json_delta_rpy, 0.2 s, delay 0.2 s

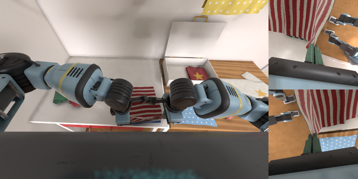R 323 -146 264, 3 0 -100, 100 7 3, 2. L 313 44 274, 4 0 -100, -100 -8 -4, 2. Base. Head 0 55. Camera 145 0 736, 57 0 -82, 0 -100 0

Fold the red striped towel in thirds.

{"right": {"position": {"x": 0.9, "y": 1.0, "z": -0.1}, "grip": 0.00}, "left": {"grip": 0.01}}
